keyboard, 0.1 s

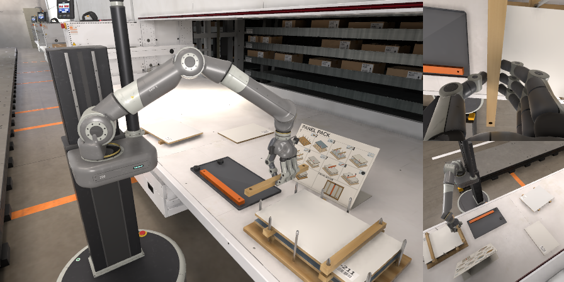R 272 594 1005, 0 100 0, 57 0 -82, 20, tips 0 -23 175, 30 20 178, 0 20 178, -30 20 178. Base. Camera 1342, -1 39 92, 100 1 0

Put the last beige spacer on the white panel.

> x15 B 25 0 0.0
